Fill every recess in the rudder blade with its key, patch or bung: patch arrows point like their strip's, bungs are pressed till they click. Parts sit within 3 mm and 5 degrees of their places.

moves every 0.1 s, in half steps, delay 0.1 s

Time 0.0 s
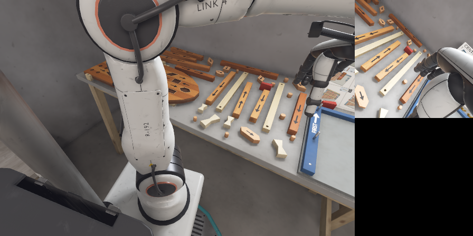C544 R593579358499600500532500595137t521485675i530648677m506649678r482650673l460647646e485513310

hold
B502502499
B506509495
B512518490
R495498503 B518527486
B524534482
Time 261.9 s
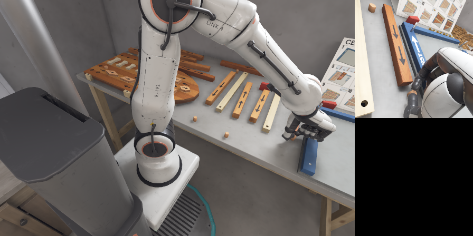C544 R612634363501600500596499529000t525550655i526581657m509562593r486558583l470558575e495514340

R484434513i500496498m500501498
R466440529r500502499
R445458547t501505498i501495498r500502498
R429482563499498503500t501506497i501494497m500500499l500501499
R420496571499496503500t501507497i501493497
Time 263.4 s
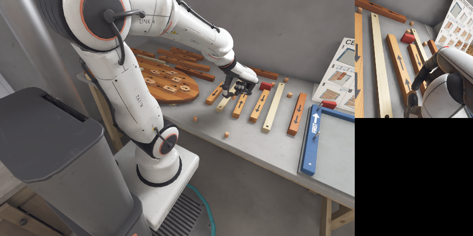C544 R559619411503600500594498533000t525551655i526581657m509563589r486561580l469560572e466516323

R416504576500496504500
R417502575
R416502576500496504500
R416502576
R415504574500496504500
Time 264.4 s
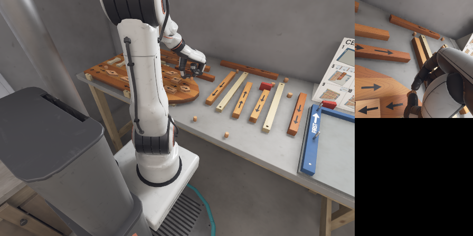C544 R513620453502600500593498537000t525551655i526581657m509563589r486561580l469560572e480513340

R418500572500496504500
R419502574
R417502575499496503500
R416500573
R418500572502496503500
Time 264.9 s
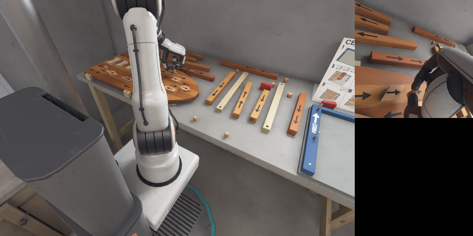C544 R491620474502600499592499539000t525551655i526581657m509563589r486561580l469560572e477516359

R420500571502496503500
R418500572501496502500
R416498573501496502500
R418498572501496502500
R420498571
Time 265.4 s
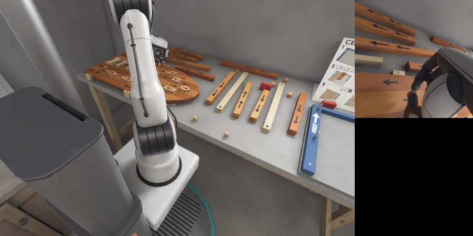C544 R468620494502600499591499541000t525551655i526581657m509563589r486561580l469560572e469524379

R418500572502496503500
R421500573
R422500571
R427506564501496502500
R439514553
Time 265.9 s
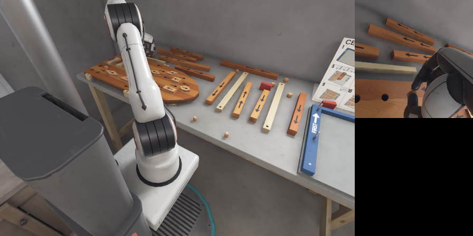C544 R446620514501600499590500543000t525551655i526581657m509563589r486561580l469560572e457540398

R459518536
R482516516
R496506505
Rt502508496i501492495m500501499
R502498499t501505498i500494497
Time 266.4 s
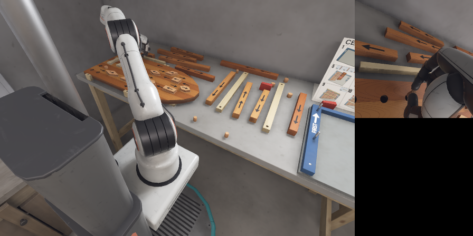C544 R438624521501600499590500544000t525551655i526581657m509563589r486561580l469560572e451553407

Rt501504498i500495497
Ri501496498m500499501
Rl501499500
hold
R501496494
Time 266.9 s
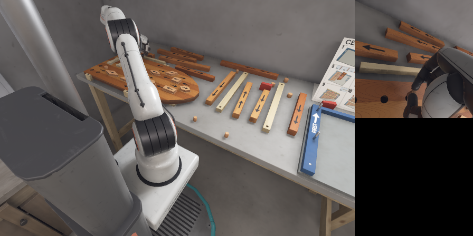C544 R438624521500600500590500544000t525551655i526581657m509563589r486561580l469559572e451553407

R503496493
hold
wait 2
R501500497
R501504494
R501508494
